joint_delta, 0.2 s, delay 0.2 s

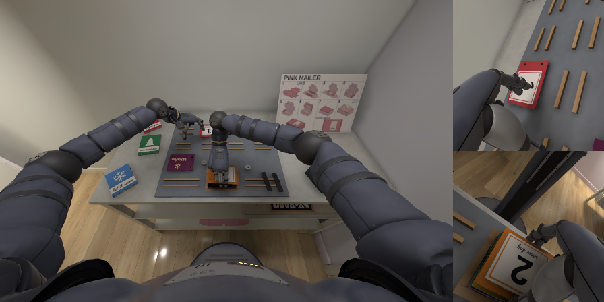R joints 70 5 -87 65 105 -101 -118, 439 12 59, -1 0 -100, -100 1 1, 86, tips 15 -4 125, 24 98 126, 6 97 125, -10 43 56, -22 42 51. L joints 64 39 -70 79 76 -51 -10, 640 160 90, 1 -1 -100, -71 71 -1, 96, tips 15 9 124, 24 -103 125, 6 -102 125, -10 -40 66, -21 -39 59. Torso joints 712. Base. Head 0 52. Camera 125 0 616, 61 0 -79, 0 -100 0

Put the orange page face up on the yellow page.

R490496496488491506489498t500500500i500500500m500500500r500499500l500500500 L500500500500500500500499t500499500i500500500m500500500r500500500l500500500 B500500500 E500499
